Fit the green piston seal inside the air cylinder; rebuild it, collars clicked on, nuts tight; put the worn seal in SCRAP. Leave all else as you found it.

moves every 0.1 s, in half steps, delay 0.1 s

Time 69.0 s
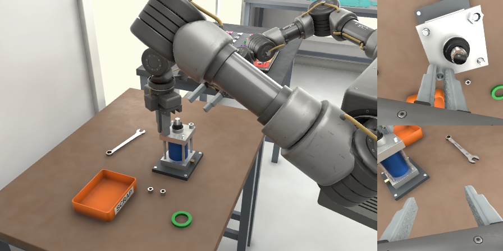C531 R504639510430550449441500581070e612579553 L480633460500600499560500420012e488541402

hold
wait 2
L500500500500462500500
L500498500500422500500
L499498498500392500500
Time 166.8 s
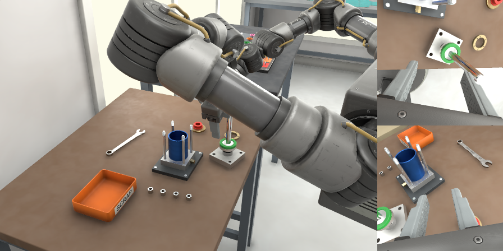C531 R509633501430550449441500581034e614574554 L519625456513594531543466584064e481541382

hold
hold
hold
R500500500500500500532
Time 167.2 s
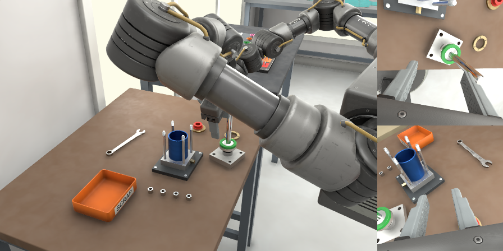C531 R509633502430550449441500581034e614574554 L518626456513594531543466584064e481541383

hold
hold
hold
hold
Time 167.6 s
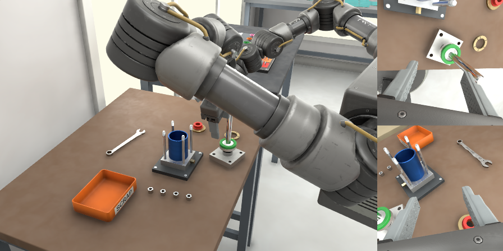C531 R509633502430550449441500581066e614574554 L518626456513594531543466584064e481541383

hold
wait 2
R495522510
R491548522500500500497
R486576532
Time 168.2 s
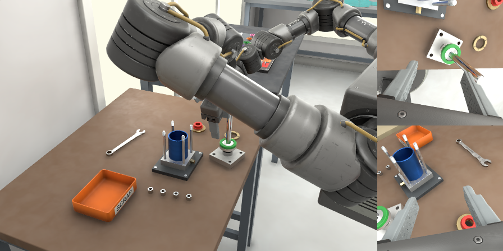C531 R508636503430550449441500581066e614575554 L518626456513594531543466584064e481541383

R481586538
R484576533
R490554525
R496528512
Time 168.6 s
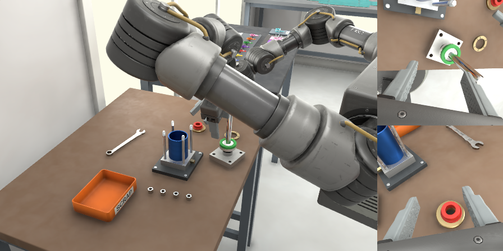C531 R505651510430550449441500581063e610586553 L518626456513594531543466584064e481541383

hold
hold
hold
hold
R500512500
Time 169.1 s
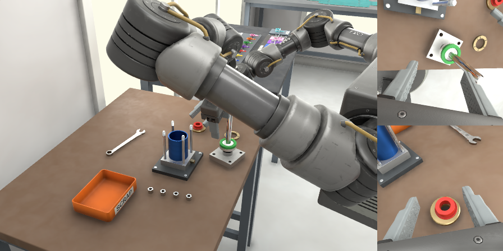C531 R505654511430550449441500581063e610588553 L518626456513594531543466584064e481541383

R498526501
R498532501
R498528501
R500518500
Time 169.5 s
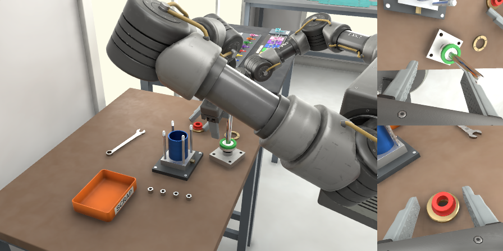C531 R504658511430550449441500581063e609591553 L518626456513594531543466584064e481541383

hold
hold
hold
R500500500500500500471
hold
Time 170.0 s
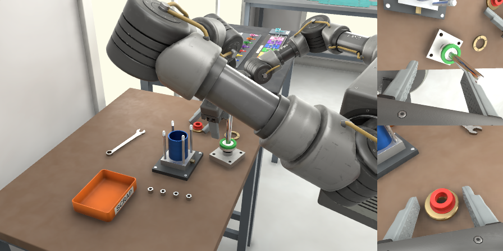C531 R504660511430550449441500581063e608593552 L518626456513594531543466584064e481541383

hold
hold
hold
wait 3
R500472500e501476502 L498486505487468494500
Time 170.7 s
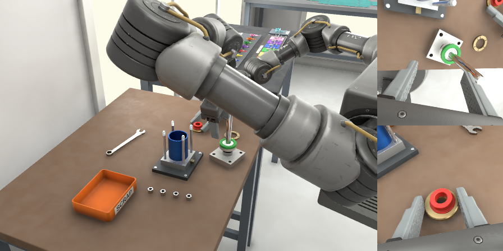C531 R504660511430550449441500581047e608593552 L518626456513594531543466584064e481541383

R501444497e506454504 L495472510476432487500
R506416487 L495458517468406488500
R515408476 L495454517467396490500
R519404462 L496454518466390495500
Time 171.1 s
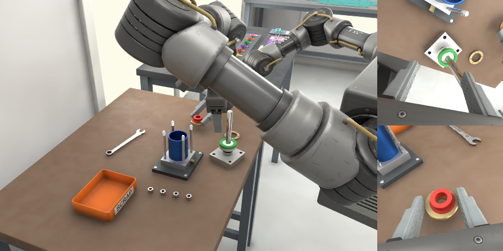C531 R505651510430550449441500581047e610586553 L517621458509597522504477597064e486535388

R522408454 L493456517470390498500e556464559
R525416445 L494460515475404500500e554470551
R530420439 L495468510482426504500
R533426431 L498482505489456504500
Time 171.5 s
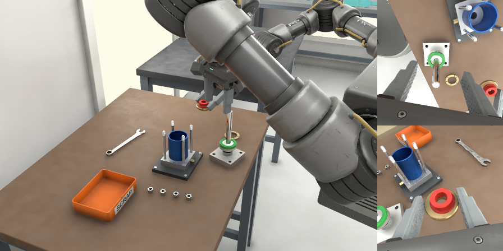C531 R509632501430550449441500581047e615574554 L516612462502600505436498577064e496528400

R534434427e507448491
R536444420
R538456415
R540472414
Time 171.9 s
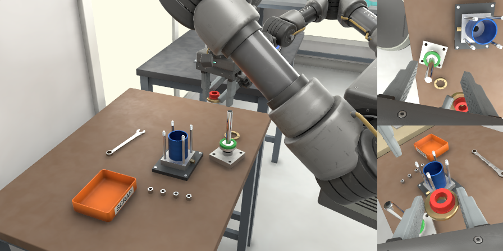C531 R516618486430550449441500581047e616563552 L516610462500600500422500563064e499527403

R540488419
R530506441e477488489
R517518464e481502494
R506516485 L500500500
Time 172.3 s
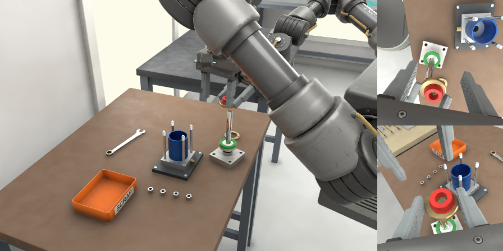C531 R524615471430550449441500581047e613559550 L516610462500600500422500563064e499527403

hold
hold
hold
hold
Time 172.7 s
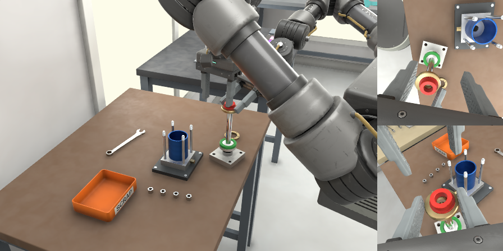C531 R524618469430550449441500581047e611560550 L516610463500600500422500563064e499527403

R501500497
R503502497
R503510497
R502520499
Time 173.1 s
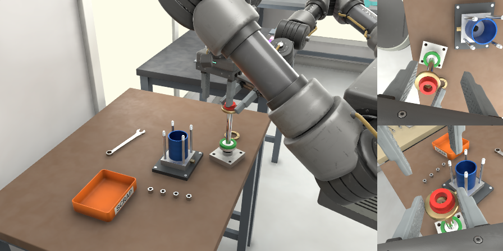C531 R525618469430550449441500581047e611560550 L516610462500600500422500563064e499527403

R500526500
R500524500
R500514500
hold
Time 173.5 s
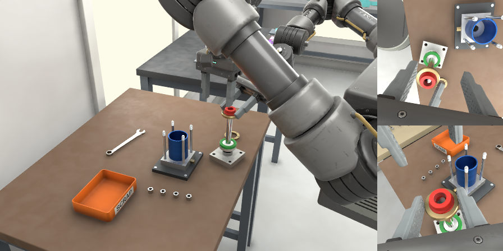C531 R525622469430550449441500581047e610565550 L516610462500600500422500563064e499527403

hold
hold
hold
R500528500
R500558500
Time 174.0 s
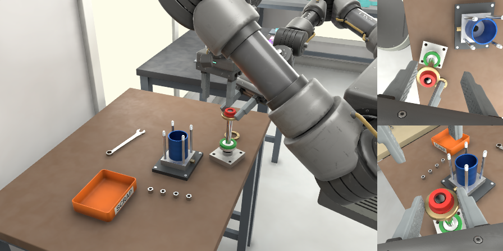C531 R525623469430550449441500581047e610565551 L516610462500600500422500563064e499527403

R502578499e485566505
R501578502
R502574499
R502564499
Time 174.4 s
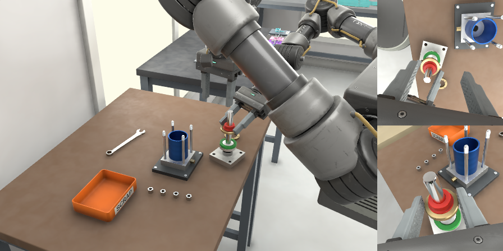C531 R525637469430550449441500581047e608577552 L516610463500600500422500563064e499527403

R502538499
R502514499
hold
hold
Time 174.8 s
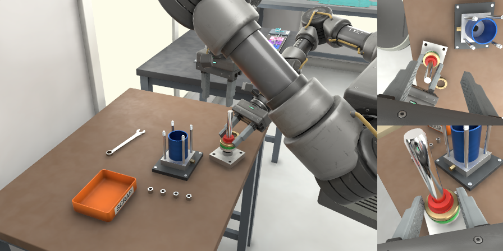C531 R525645469430549449441500581047e607586552 L516610463500600500422500563064e499527403

R500500500500500500510
R500500500500500500507
hold
hold
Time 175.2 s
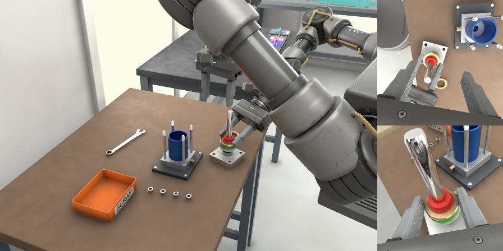C531 R525645469430550449441500581054e607586552 L516610462500600500422500563064e499527403

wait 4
R500494500
R500488500
R500484500
R500484500
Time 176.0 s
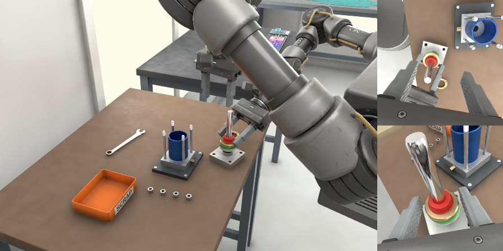C531 R525644469430550449441500581054e608585552 L516610462500600500422500563064e499527403

hold
hold
hold
R500500500500500500460
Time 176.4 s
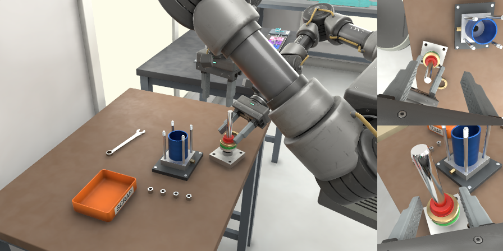C531 R525642469430550449441500581054e608583552 L516610462500600500422500563064e499527403

R500500500500500500460
R500500500500500500460
R500500500500500500461
hold
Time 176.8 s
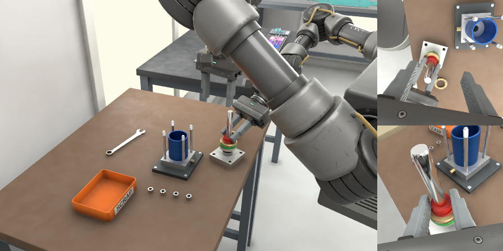C531 R525642469430550449441500581028e608583552 L516610462500600500422500563064e499527403

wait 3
R500504500
R500508500
R500514500
R500518500
R500522500
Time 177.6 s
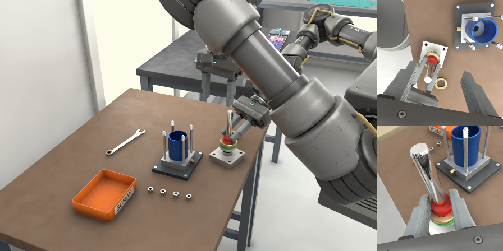C531 R525642469429549449441500581028e608584552 L516610462500600500422500563064e499527403

R500526500 L498500501
R500526500502500495500
hold
R500518500
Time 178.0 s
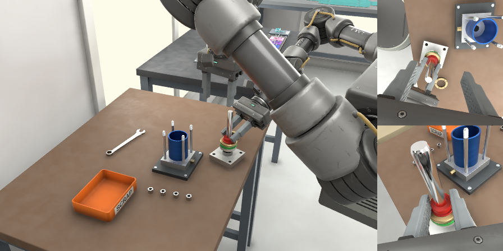C531 R525642469428547449441499581028e609586553 L516609462500600500422500563064e499527403

R500508500
R500498500e490476495
R500488500e492468496
hold
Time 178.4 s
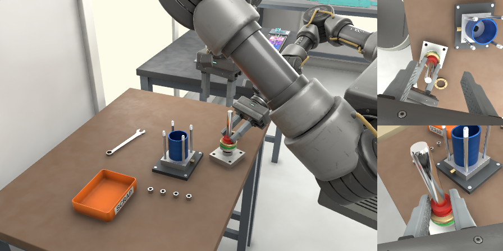C531 R525643469430549449441500581028e608584552 L516610462500600500422500563064e499527403

hold
R502496499
hold
hold
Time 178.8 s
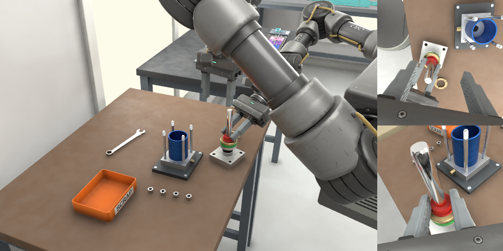C531 R525641469430550449441500581028e607581552 L516610462500600500422500563064e499527403

R500502500
R500508500
hold
hold
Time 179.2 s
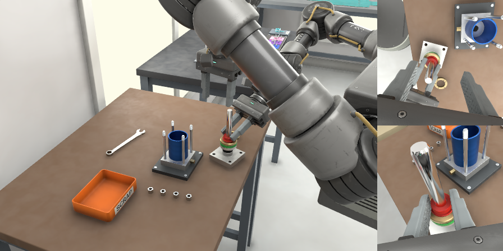C531 R525642469430550449441500581028e607582552 L516610462500600500422500563064e499527403

hold
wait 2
R502500499500500500538 L500500500500500500472
hold
hold
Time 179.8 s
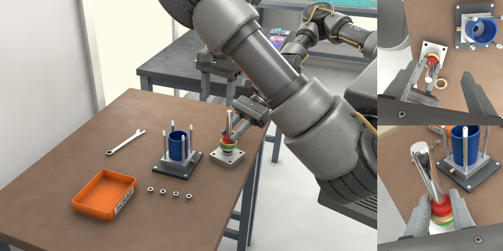C531 R525642469430550449441500581028e607582552 L516610462500600500422500563061e499527403

hold
hold
R500502500
hold
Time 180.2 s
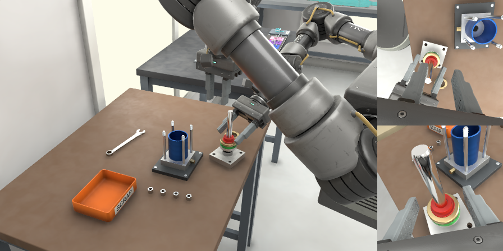C531 R525642469430550449441500581066e607582552 L516610462500600500422500563036e499527403

hold
hold
R519496512 L519510512
R537490527 L539522527
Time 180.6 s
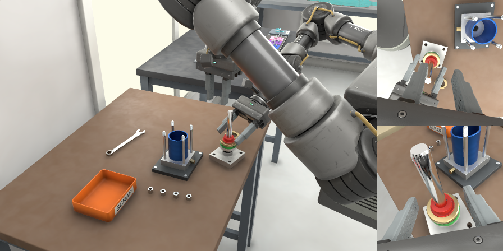C531 R525642469430550449441500581066e607582552 L516610463500600500422500563036e499527403

R552486546 L552536535
R556484557 L550542535
R552478577e608476524 L533552522
R545470592e613470516 L513554508
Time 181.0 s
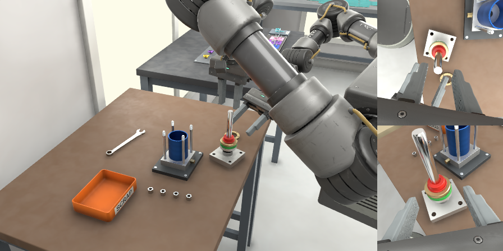C531 R535640479430550449441500581066e621581556 L526617469500600499422500563036e502531412

R537466606e615474509 L502550499
R533466607e604480502 L499540498
R529466608e595482499 L500522500
R530466610e580484493
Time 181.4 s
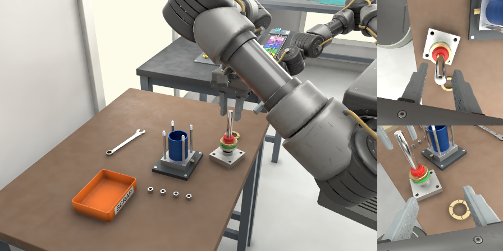C531 R543633500430550449441500581066e644576559 L526627470500600500422500563036e501537416

R528468605e567488492
R527470596500500500500e552492491
R522476575
R516484552
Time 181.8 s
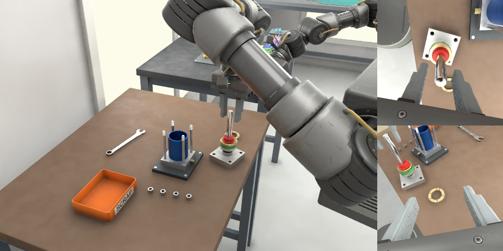C531 R549626521430550449441500581066e659573557 L526627470500600500422500563036e500538417

R507492525
hold
hold
hold
